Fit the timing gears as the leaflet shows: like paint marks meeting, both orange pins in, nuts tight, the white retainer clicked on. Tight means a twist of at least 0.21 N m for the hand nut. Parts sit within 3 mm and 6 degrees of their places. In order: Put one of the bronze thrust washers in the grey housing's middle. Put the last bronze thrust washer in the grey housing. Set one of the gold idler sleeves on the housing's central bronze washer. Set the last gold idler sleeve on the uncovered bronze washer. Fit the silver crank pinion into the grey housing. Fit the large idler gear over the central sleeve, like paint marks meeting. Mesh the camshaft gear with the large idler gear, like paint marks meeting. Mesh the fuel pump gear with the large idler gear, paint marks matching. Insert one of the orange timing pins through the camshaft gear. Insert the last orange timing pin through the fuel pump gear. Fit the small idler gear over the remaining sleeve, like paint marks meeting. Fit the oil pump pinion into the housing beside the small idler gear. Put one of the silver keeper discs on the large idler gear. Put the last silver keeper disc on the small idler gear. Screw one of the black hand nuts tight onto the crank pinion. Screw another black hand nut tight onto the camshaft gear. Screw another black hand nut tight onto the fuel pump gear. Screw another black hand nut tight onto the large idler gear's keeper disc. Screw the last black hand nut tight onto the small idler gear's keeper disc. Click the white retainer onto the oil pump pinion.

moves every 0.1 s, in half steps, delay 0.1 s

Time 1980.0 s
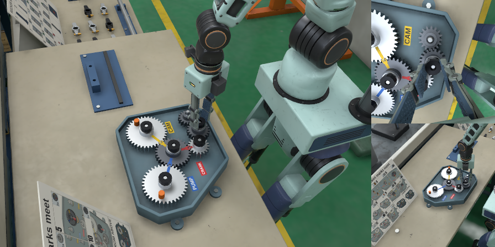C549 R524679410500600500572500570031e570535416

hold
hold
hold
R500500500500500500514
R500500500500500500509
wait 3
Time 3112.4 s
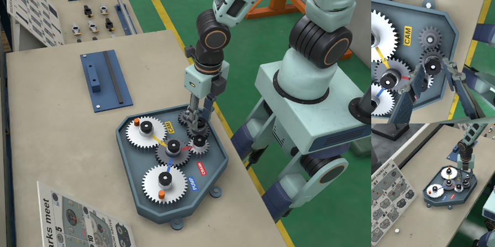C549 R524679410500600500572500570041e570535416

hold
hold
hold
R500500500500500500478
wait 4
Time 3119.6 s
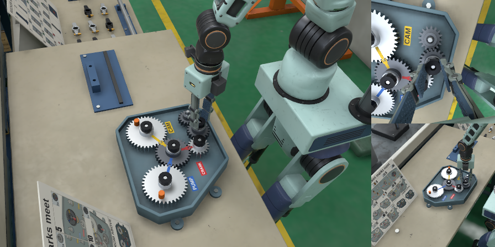C549 R524679410500600500572500570031e570535416

R500500500500500500509
hold
hold
hold
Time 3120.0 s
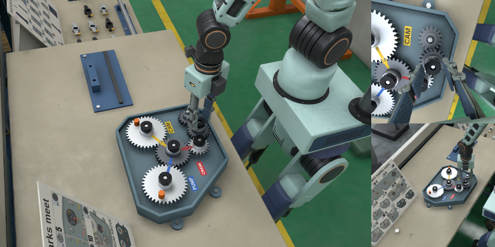C549 R524679410500600500572500570040e570535416

hold
hold
hold
R500500500500500500478
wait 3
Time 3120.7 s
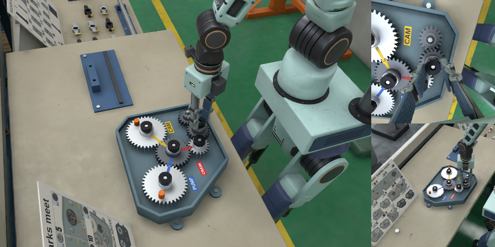C549 R524679410500600500572500570032e570535416

hold
hold
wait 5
R500500500500500500515
R500500500500500500509
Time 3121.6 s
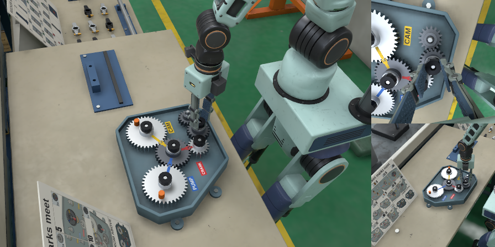C549 R524679410500600500572500570031e570535416

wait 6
R500500500500500500478
hold
hold
hold
hold
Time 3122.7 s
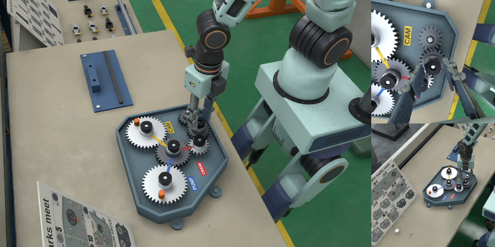C549 R524679410500600500572500570041e570535416

hold
hold
hold
hold
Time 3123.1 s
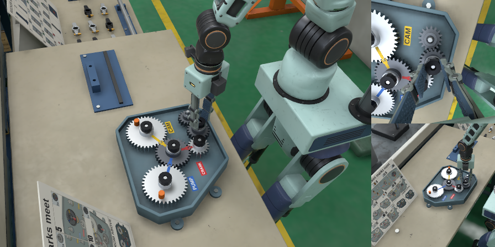C549 R524679410500600500572500570032e570535416

hold
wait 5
R500500500500500500514
R500500500500500500509
hold
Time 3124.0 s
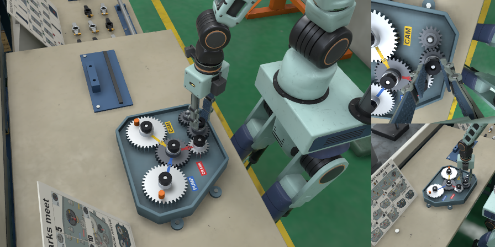C549 R524679410500600500572500570035e570535416

hold
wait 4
R500500500500500500478
hold
hold
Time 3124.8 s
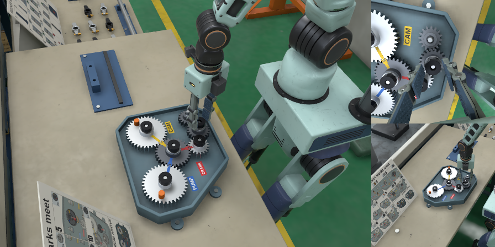C549 R524679410500600500572500570038e570535416

hold
hold
hold
hold
